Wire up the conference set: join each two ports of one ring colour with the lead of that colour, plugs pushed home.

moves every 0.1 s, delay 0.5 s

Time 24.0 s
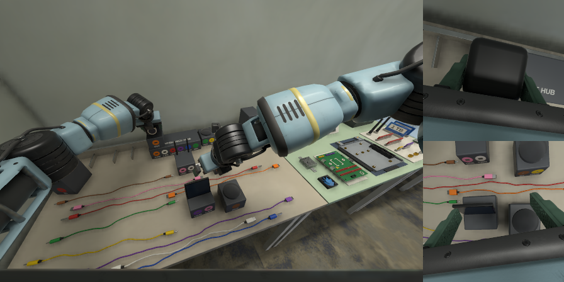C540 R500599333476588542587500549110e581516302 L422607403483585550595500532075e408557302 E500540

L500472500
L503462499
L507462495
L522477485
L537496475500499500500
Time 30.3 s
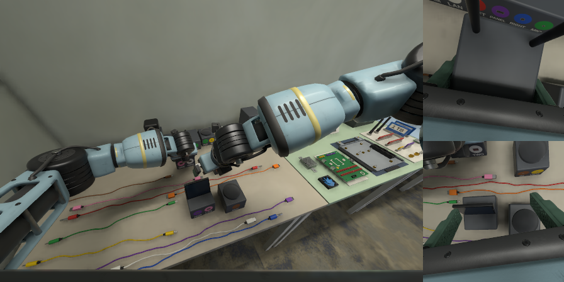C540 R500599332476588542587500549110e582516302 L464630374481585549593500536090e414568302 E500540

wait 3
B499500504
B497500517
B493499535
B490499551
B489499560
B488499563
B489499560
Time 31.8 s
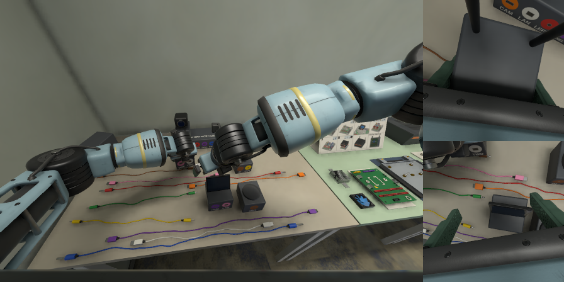C540 R500599332477588542587500549110e583516301 L464630374481585549593500536090e416569304 E500540

hold
hold
hold
hold
hold
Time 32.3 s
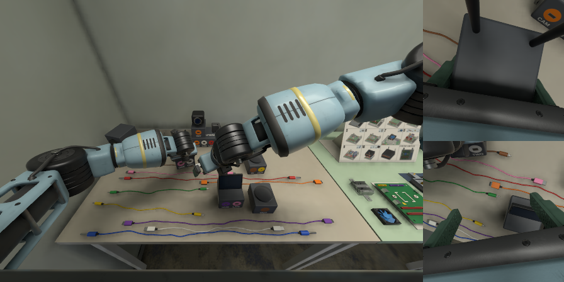C540 R500599332477588542587500549110e581516302 L464630374481585549594500535090e414569302 E500540

L492500510500502500500
L483502520500504500500
L474503530500506500500
L469504536501508500500
L466504539501508500500
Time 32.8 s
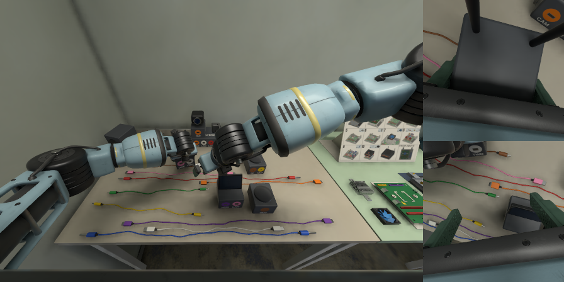C540 R500599332476588542587500549110e582516302 L464630374481585549593500536090e414569302 E500540

L468505538501508500500
L472507534501507500500
L477510527501506501500
L486512517500504501500
L494514508500502500500
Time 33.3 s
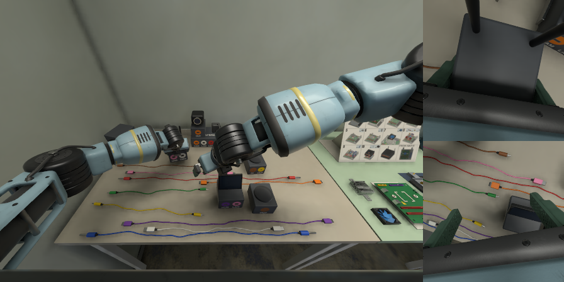C540 R500599332476588542587500549110e582516302 L451633390487586550597500524090e413569301 E500540

L498514503
L499513501
L500508500
hold
hold
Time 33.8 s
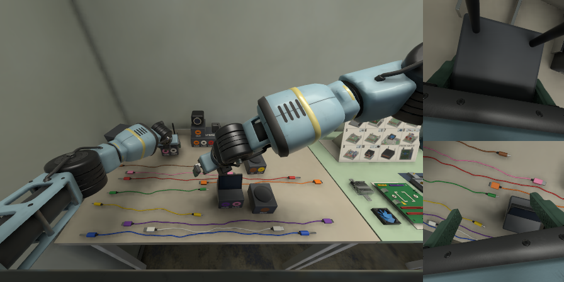C540 R500599332477588542587500549110e582516302 L440639402492585551599500515090e422573303 E500540

hold
L500504500500500500520
hold
hold
hold
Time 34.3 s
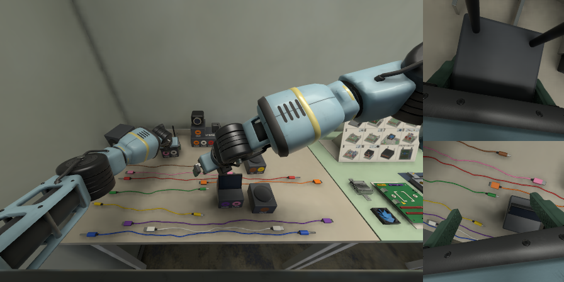C540 R500599332476588542587500549110e582516302 L440642403492585552599500515090e424574303 E500540

L500497500
L500486500
L500472501
L499461501
L500456500
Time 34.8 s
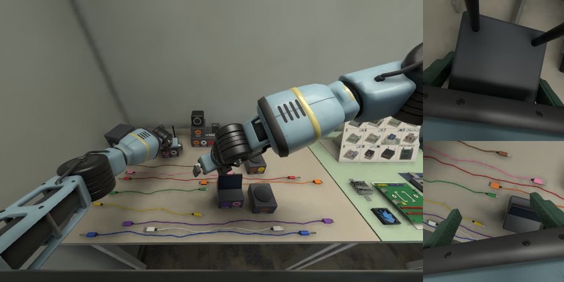C540 R500599332476588542587500549110e582516302 L440643403492585552599500515110e425575303 E500540

L500453500
L500454501
L500455501
L502456500499501500500
L515465492496504500500
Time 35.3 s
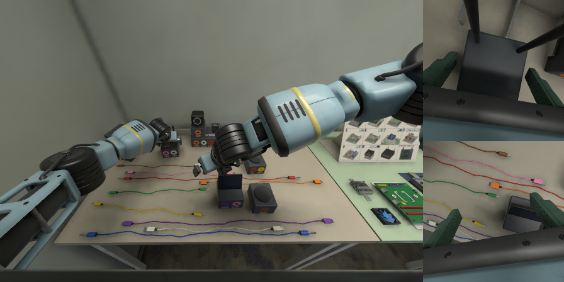C540 R500599332476588542587500549110e582516302 L440628403492585552599500515110e418567303 E500540

L529478483493508500500
L541492475490511499500
L547501472488513499500
L549506470487514500500
L548507469487514501500
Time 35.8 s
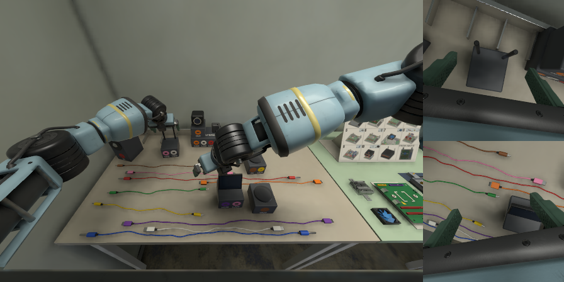C540 R500599332476588542587500549110e582516302 L444604400494587549599500511110e414556304 E500540

L548507469487514502500
L547506470488513502500
L539505475490511502500
L528504482492508502500
L514502490
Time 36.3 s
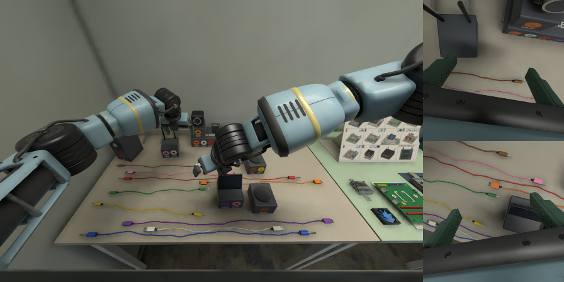C540 R500599332476588542587500549110e582516302 L469605385504596529599500486110e422555306 E500540

L504500497499501500500
hold
hold
hold
hold
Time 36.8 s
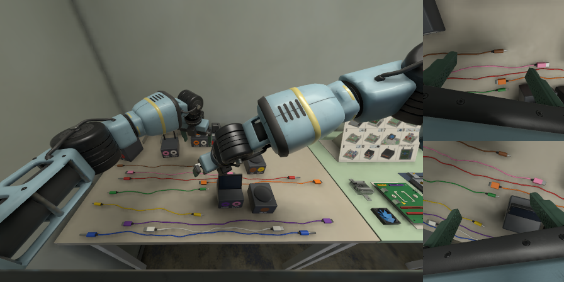C540 R500599332476588542587500549110e581516302 L485607376504599514596500472110e434555308 E500540

hold
L500500501
hold
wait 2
B501502501
B505507505
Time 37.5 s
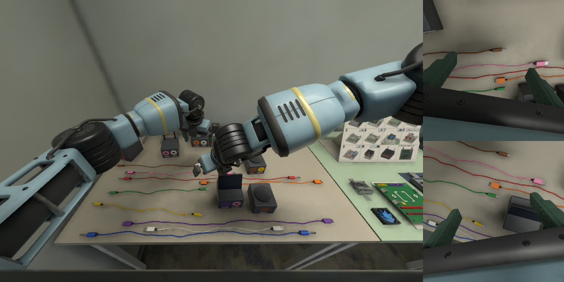C540 R500599332476588542587500549110e582516302 L485607376504599515596500472110e434555308 E500540

B510514510
B515521515
B519527519
B521532522
B522534524
B522533524
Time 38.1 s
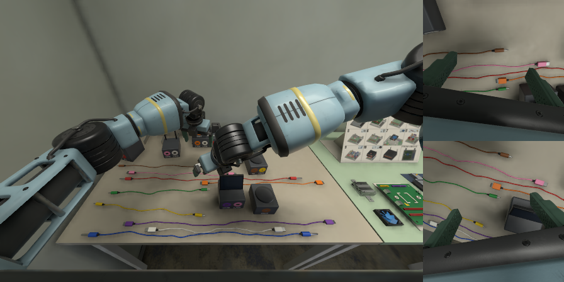C540 R500599332476587542587500549110e581516303 L484607376504599515596500472110e433555309 E500540

B521531522
B519527519
B515522515
B511515511
B505508506
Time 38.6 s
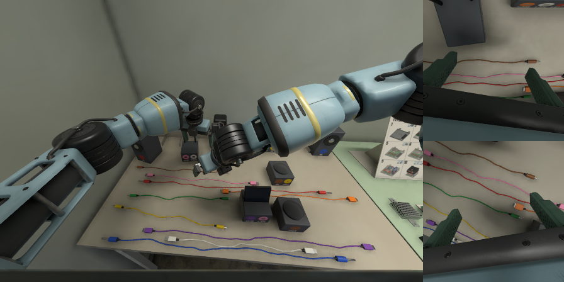C540 R500599332477588542587500549110e584516300 L485607376505599515596500472110e437555307 E500540

hold
hold
hold
hold
hold
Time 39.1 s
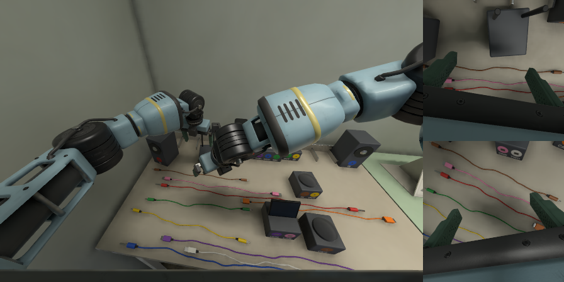C540 R501599332477588542587500549110e582516301 L485607376505599514596500472110e435555308 E500540

hold
hold
R501500500500501500460
R505502501500505500460
R511505501500509500460
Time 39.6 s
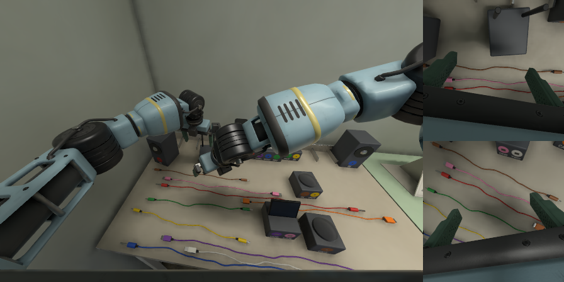C540 R500599332476588542587500549110e582516302 L485607376504599514596500472110e434555308 E500540

R517507501501514500460
R520508501501518500466
R521509501501519500500
R522509502501519500500e501502501
R522508502501519500500e500501500
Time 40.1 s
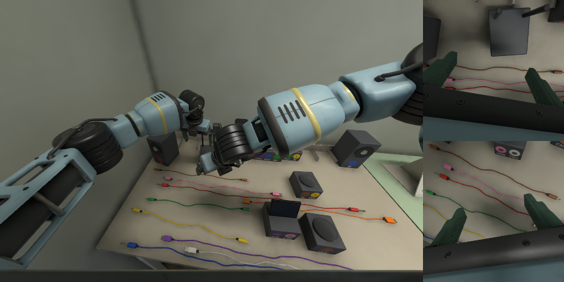C540 R503600332479588544590500543079e582516302 L485607376504599515596500472110e434555308 E500540

R521508501501519500500e500503501
R521508501501519500500e501503501
R522510500500519500500
R522508501501519499500
R522509501501519499500
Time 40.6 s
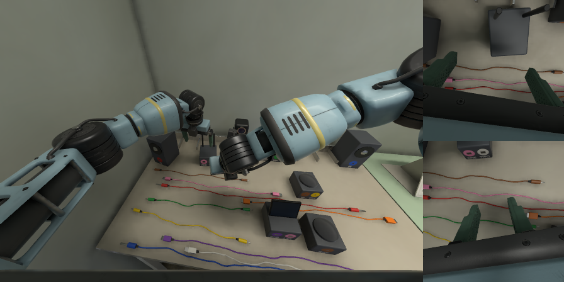C540 R514604333495587550600500510045e583518303 L485607376504599514596500472110e434555308 E500540

R521509500501518500500
R522508500501518500500
R522508500501519499500e500504502
R522509500500519499500e499504502
R521509500500519499500
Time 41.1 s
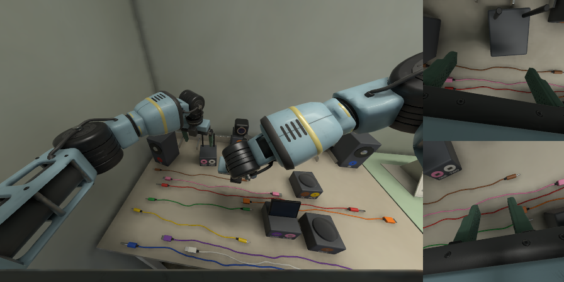C540 R527610334515586549596500471045e584521304 L485607376504599515596500472110e434555308 E500540

R521508500501519499500
R521508498501519499500
R521509499501518499500e511519502
R521509499501518499500e513520501
R521509499500519499500
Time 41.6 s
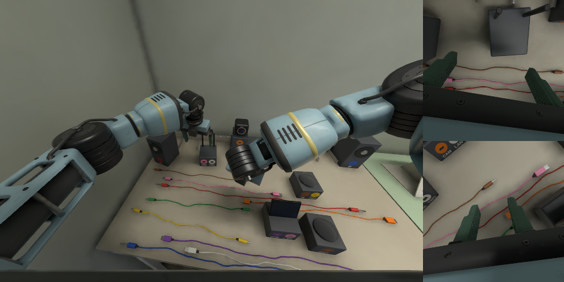C540 R537613334530585543582500443045e585524304 L485607376504599515596500472110e434555308 E500540

R521507499500519499500
R520509498500519499500
R521509498501519499500
R521509498501519499500
R520508498500518499500
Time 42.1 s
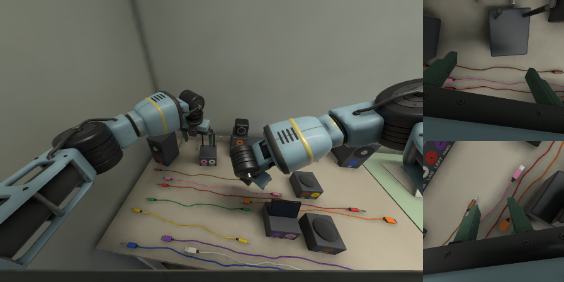C540 R549618334545584531557500418045e589532305 L485607376504599515596500472110e434555308 E500540

R519508499500518499500
R519508499500519499500
R520509498500519499500e506506499
R519510498500518499500
R518512498500517499500
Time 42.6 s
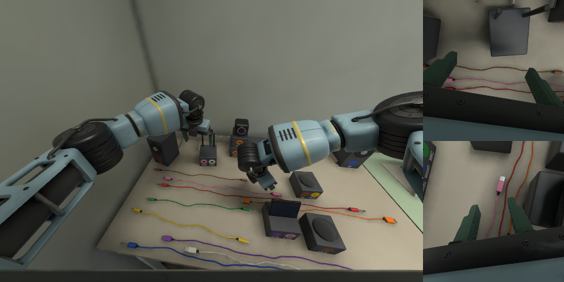C540 R561623333554583512522500402045e593537305 L485607376504599515596500472110e434555308 E500540

R513518499500512499500
R506522499500506500500e501519500
R502516499500502500500e501515500
hold
hold
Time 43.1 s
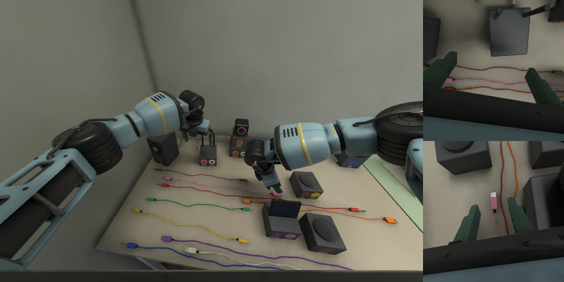C540 R570628332557582494491500400045e596542304 L485607376504599515596500472110e434555308 E500540

hold
R499509503500500500478
R500517505e497517501
R500520505e499522500
R501517504e499518499
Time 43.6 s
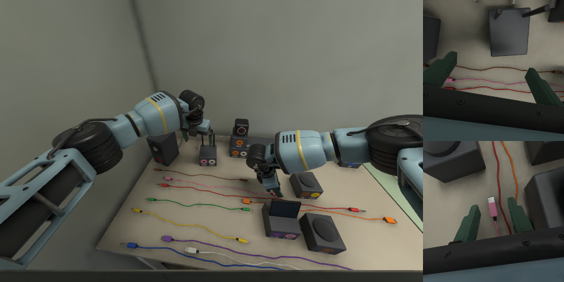C540 R572634332557582491485500401045e597547304 L485607376504599515596500472110e434555308 E500540

R500515501
R500512500
R500508500
hold
R500501500
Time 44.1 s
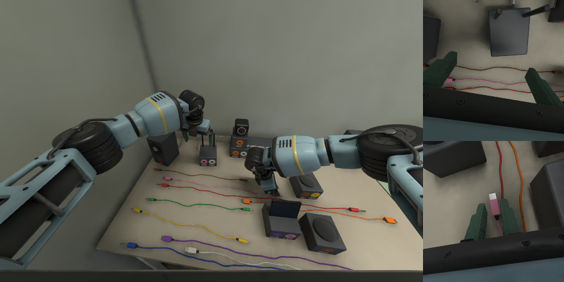C540 R572642334557582491485499401023e595555304 L485607376504599514596500472110e434555308 E500540

R500501500501500500477
hold
hold
hold
R500500501
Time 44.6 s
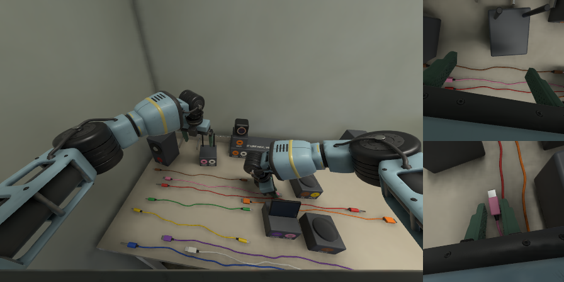C540 R572645334557582491485499401023e595557305 L485607376504599515596500472110e434555308 E500540

R500495501
R500491501
R501492505
R502498508
R501505507
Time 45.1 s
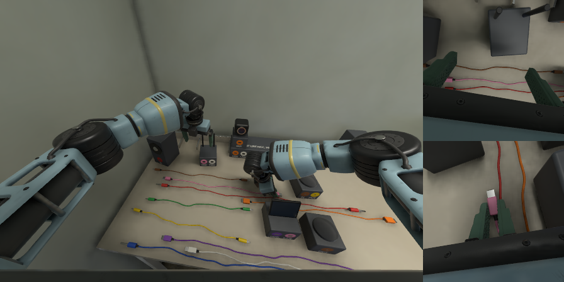C540 R572645334557582491485500401014e595557305 L485607376504599515596500472110e434555308 E500540

R500509503500500500510
R500507500500500500506
hold
R500500500
hold
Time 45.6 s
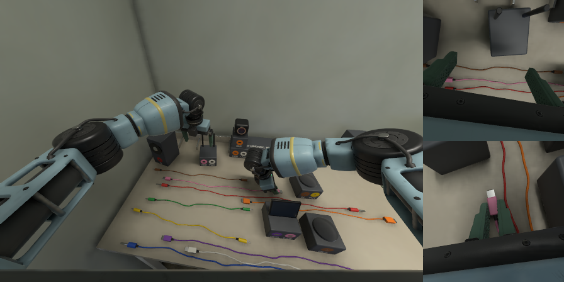C540 R572643336557582491485500401014e594556305 L485607376504599515596500472110e434555308 E500540

R500502500
R500504500
hold
hold
R500502500500500500480
hold
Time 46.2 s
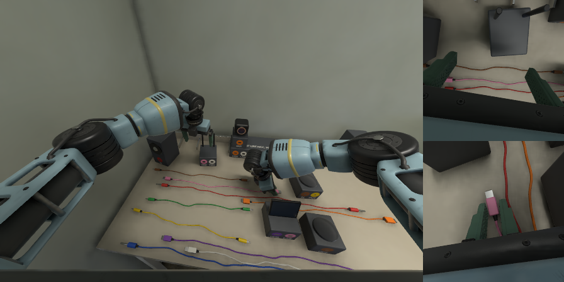C540 R572645336557582491485500401020e594557305 L485607376504599515596500472110e434555308 E500540

hold
hold
hold
hold
R492500501
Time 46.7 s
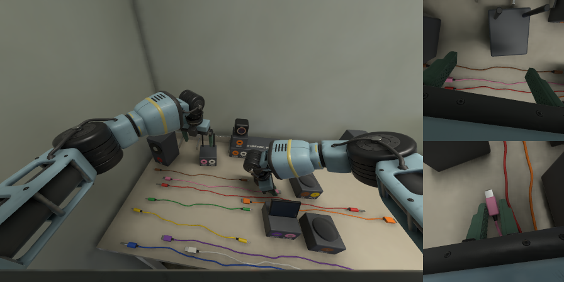C540 R572646337557582491484500401014e594558305 L485607376504599515596500472110e434555308 E500540

R484497503
R482489503
R485480503
R489476502
R492477501
R495485501
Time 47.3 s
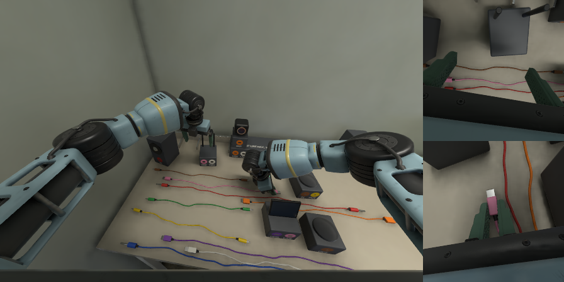C540 R569645337557582491485500401014e591558306 L485607376504599514596500472110e434555308 E500540

hold
hold
hold
R495496502500496500500 L502499502499498496460
R488493504500491500500 L504497504498496491460
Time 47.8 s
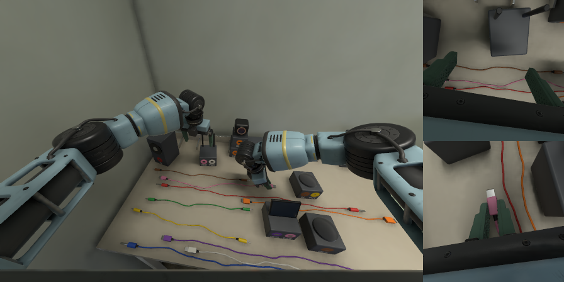C540 R563635338557582491485500401014e590553307 L485607376504599515596500472110e434555308 E500540

R480494506500486500500 L505496506497494487460
R475498507499483500500 L506496508497492484460
R474500508500481500500e481495505 L506495509498492483460
R474500509500481500500 L507494509498492483460
R473499508500481500500 L507494509499492482460
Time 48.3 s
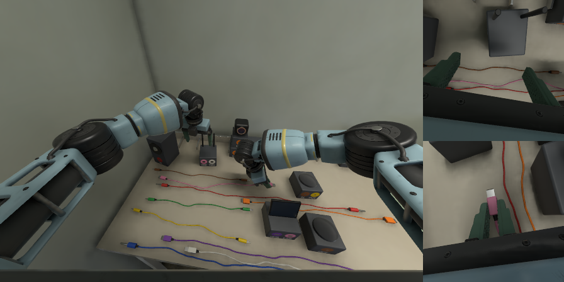C540 R561633339557582495491500400014e588552307 L486606377510599513596493475086e434555308 E500540

R473499508500481501500 L507494509499492482472
R473499508500481501500 L506494509499492483500
R473499508500481500500 L507494509500492484500
R473500508500481500500 L505503507500493487500
R473500508500481500500 L503509504500496491500
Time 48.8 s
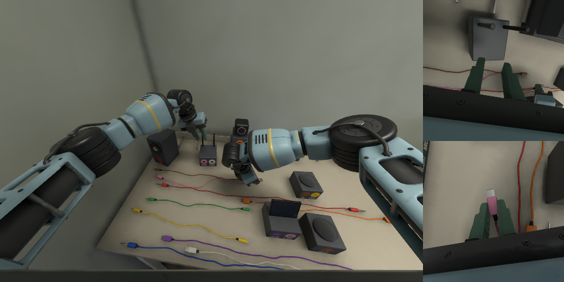C540 R546632343555582516528500404014e578550309 L489603382541590514591460490006e430559307 E500540

R472499508501481500500 L502508502501498496500
R472499508501481500500 L501503501
R472499507500481501500 L500500500500500500500
R472500507500481501500e487496500
R472500508500481500500 L500500500
